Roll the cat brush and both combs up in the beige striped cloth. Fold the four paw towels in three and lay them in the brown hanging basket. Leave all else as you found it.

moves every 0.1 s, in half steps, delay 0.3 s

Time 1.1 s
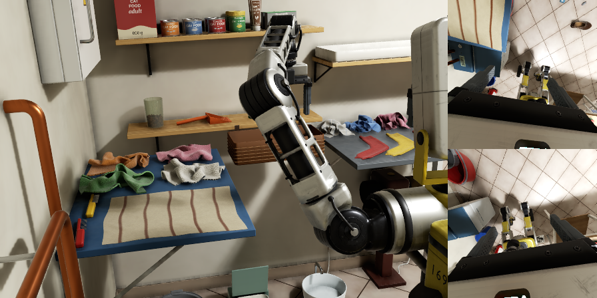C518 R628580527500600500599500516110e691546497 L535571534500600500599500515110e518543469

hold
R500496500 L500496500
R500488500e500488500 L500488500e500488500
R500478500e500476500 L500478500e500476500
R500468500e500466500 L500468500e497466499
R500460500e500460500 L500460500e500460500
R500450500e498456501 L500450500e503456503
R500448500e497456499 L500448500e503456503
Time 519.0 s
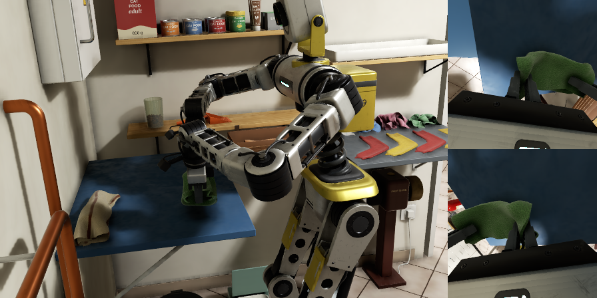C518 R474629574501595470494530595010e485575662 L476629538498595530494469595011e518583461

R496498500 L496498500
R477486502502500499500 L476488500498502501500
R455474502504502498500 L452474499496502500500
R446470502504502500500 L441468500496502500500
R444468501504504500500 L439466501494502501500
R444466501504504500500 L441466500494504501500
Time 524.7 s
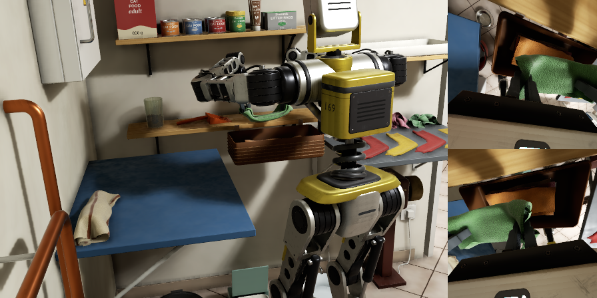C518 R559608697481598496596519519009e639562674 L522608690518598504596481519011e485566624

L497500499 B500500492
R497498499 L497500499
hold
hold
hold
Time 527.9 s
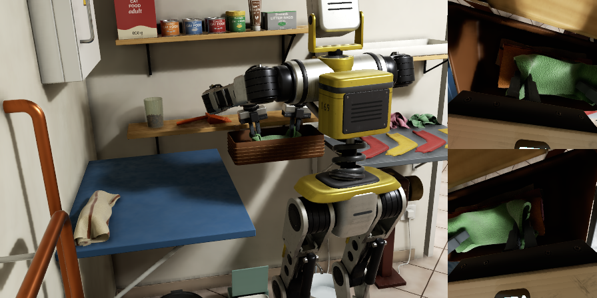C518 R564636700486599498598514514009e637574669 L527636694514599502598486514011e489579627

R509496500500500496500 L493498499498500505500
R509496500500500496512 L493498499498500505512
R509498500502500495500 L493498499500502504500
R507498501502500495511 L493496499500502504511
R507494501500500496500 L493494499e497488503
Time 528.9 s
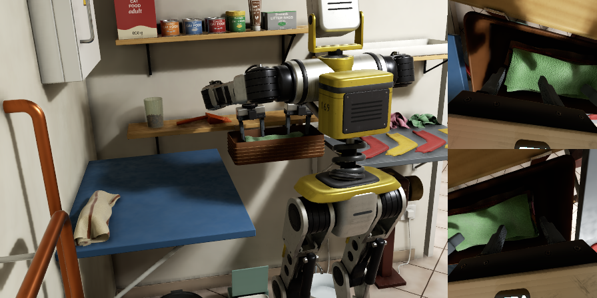C518 R569634700494600499599506514070e637572670 L523634694506600501599494514070e489576628

L498500501
hold
R500496500 L500496500
R502480499 L499480498
R503462497 L498462496
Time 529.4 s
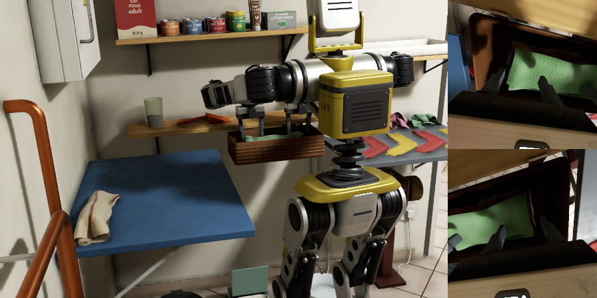C518 R569633700495600500599505514070e637571670 L522633694505600501599495514070e488575628

R505454496 L496454495
R503452497 L496454495
R504452498 L498452496
R507454495500500500506 L497452493500500500506
R514458483 L496458480
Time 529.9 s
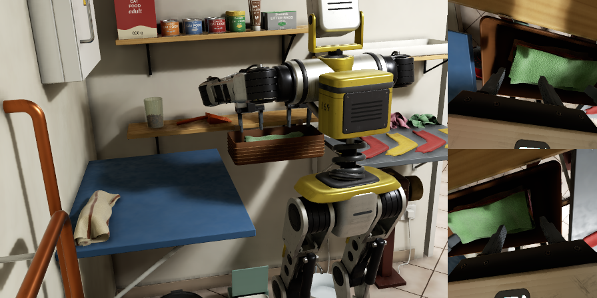C518 R570625700495600500599505514070e638568670 L521625693505600501599495514070e487572628

R522462471500500500508 L494462466500500500507
R525464463 L495464459
R527464462498500501506 L495464459500500500506
R525462463 L495464459e470480481
R525464463500500500506 L495464459498500501506e471480480
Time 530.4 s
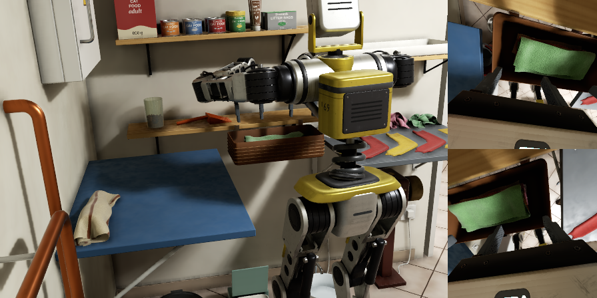C518 R574613695495600500599505514082e643564670 L520613687505600501599495514082e482568626

R526464465e527480492 L495462459
R528464464499500498506e529480492 L495462459499500498506
R527464462e529478492 L493464459
R524468465e525486491 L494468461e479486481
R515478480 L497478477e485482487
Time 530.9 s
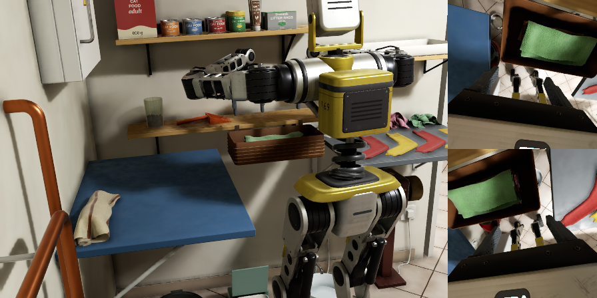C518 R581602684495600500599505514100e654558668 L519602675505600501599495514100e472563619

R506492493 L499492492
R500500500 L500502500
hold
hold
hold
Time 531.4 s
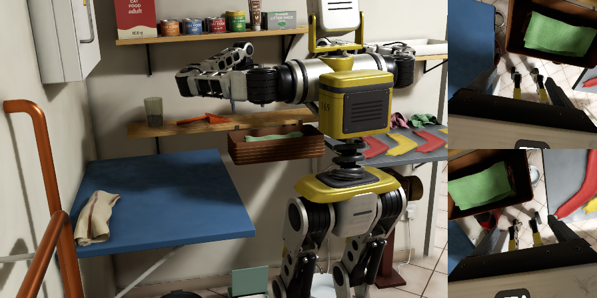C518 R585598679495600500599505514100e657557666 L518598670505600501599495514100e469560616

hold
hold
hold
hold
hold
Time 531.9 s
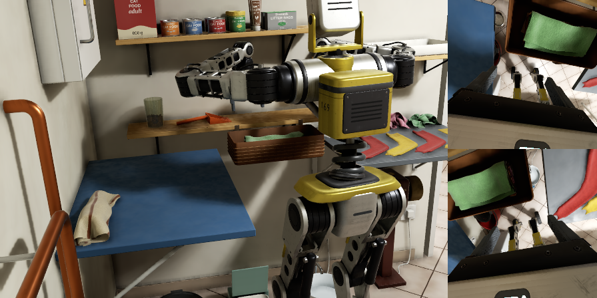C518 R585598679495600500599505514100e657557666 L518598670505600501599495514100e469560616

hold
hold
hold
hold
hold
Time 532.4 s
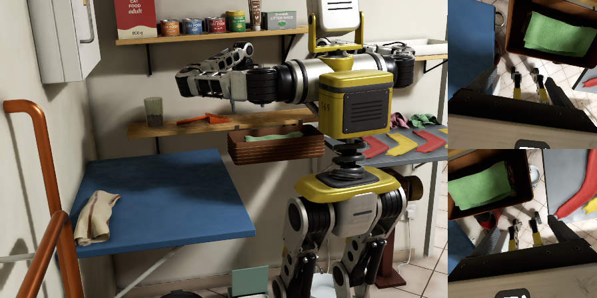C518 R585598679495600500599505514100e657557666 L518598670505600501599495514100e469560616

done
